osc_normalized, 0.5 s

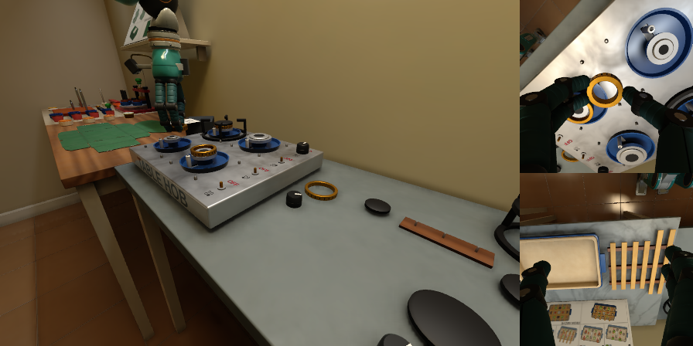R 237 -435 274, 0 0 -100, 0 100 0, 126, tips 0 -75 146, 12 74 147, -12 74 147. L 377 545 138, -3 -1 -100, 66 75 -2, 36, tips 0 26 145, 12 -26 146, -12 -27 146. Base. Head 45 26. Camera 173 65 242, 63 64 -44, 71 -71 0

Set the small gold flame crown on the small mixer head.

[0.000, 0.000, 0.000, 0.000, 0.000, 0.000, -1.00, 0.000, 0.000, 0.000, 0.000, 0.000, 0.000, 0.000, 0.000, 0.000, 0.092, 0.485, -0.189, 0.003, 0.005, 0.023, 0.67, 0.000, 0.000, 0.000, 0.000, 0.000, 0.000, 0.000, 0.000, 0.000, 0.000, 0.000, 0.000, 0.000, 0.000]
